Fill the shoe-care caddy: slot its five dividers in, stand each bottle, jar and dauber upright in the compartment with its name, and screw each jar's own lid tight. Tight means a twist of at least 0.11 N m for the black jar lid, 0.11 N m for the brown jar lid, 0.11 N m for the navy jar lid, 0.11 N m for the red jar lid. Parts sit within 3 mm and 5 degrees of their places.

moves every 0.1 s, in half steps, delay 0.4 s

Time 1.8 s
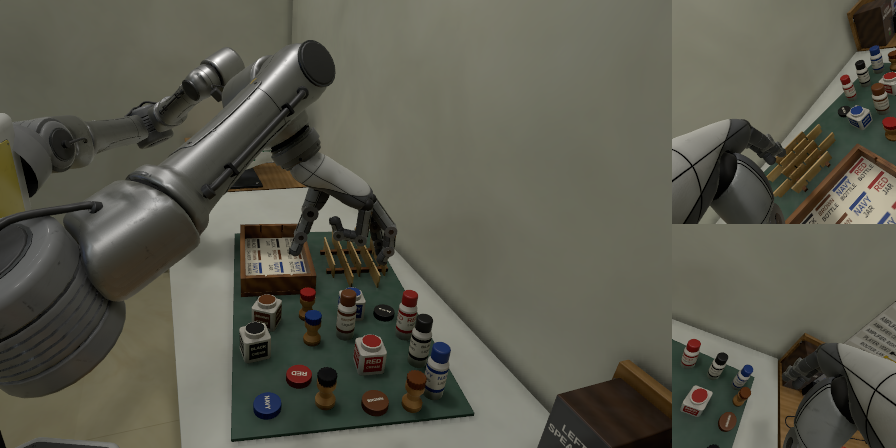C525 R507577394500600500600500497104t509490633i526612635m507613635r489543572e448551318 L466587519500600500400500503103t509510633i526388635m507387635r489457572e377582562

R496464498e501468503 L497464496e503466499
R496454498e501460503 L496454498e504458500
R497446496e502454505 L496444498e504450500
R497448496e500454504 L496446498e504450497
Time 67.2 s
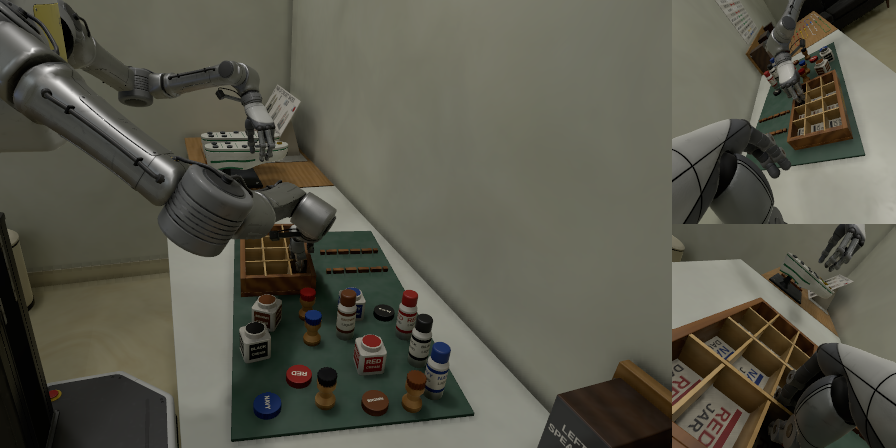C525 R488647499502599512478489597004t517539634i525559636m507558636r488544564e459566396 L448605593500600500436500577059t512487634i526411636m507411635r489456571e348568618

R532444458497536501500t498489500i500511500m500511500
R542458447497552501500t498489500i500511500m500510500
R544476448499560504500i500508500m500507500
R540488453499564502500t499497500
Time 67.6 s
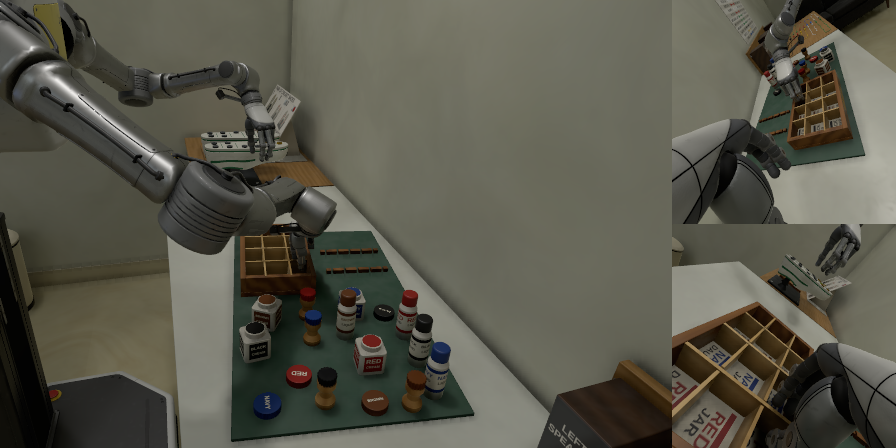C525 R488642498503599512479489597028t515528634i525572635m507572635r489544569e459564394 L448606593500600500436500577059t512487634i526411636m507411635r489456571e348568618

R536494458497566501500
R532498463497566501500t500501500
R530500464497566501500
R530502464497566501500
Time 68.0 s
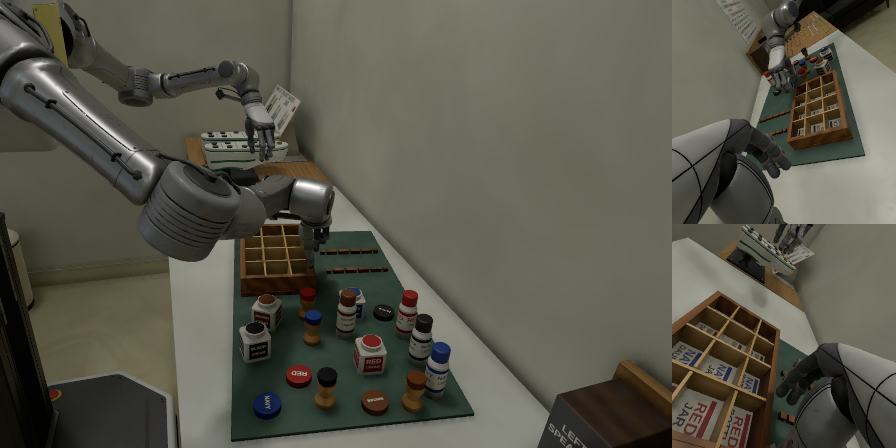C525 R497633489505600509512491599054t513515634i525585636m507585635r489544571e456562384 L448605592500600500436500577059t512487634i526411636m507411635r489456571e348568618

R531502462499566502500
R536500460499566502500
R539500457499564502500
R543502450497562503500
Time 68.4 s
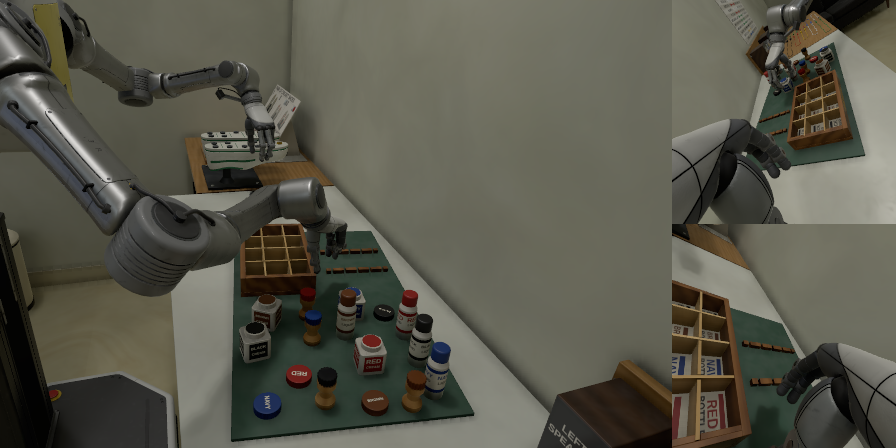C525 R505632480505600504560493580055t513515634i525586635m507586635r489544571e444577381 L448605592500600500436500577059t512487634i526411636m507411635r489456571e348568618

R545502444497558503500
R541502451499544502500
R531500462500528500500
R516500478498514499500
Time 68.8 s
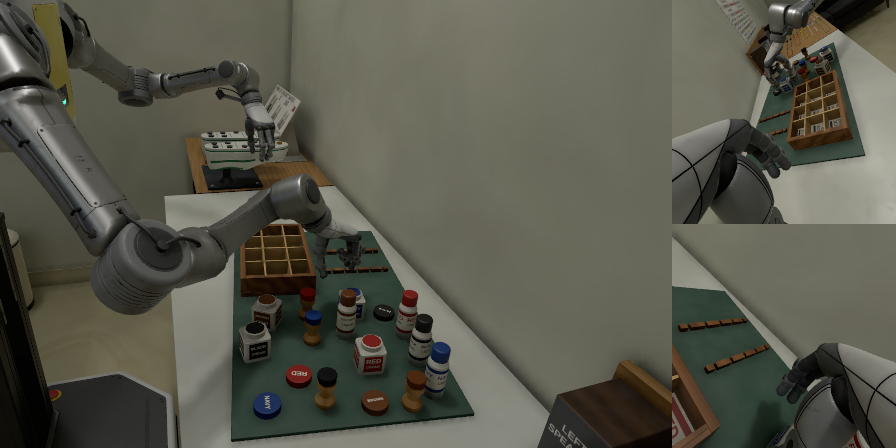C525 R513632472504600502589495545055t513515634i525586635m507586635r489544571e439585385 L448605592500600500436500577059t512487634i526411636m507411635r489456571e348568618

hold
hold
hold
hold
